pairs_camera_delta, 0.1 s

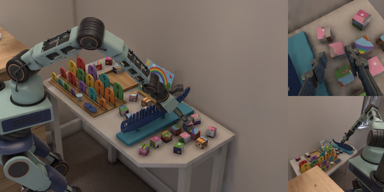R 173 95 2100, 52 52 68, 45 51 -74, 44. Base. Camera 1312, 1 -83 -55

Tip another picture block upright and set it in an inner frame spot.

position x=-1 y=+3 z=+2
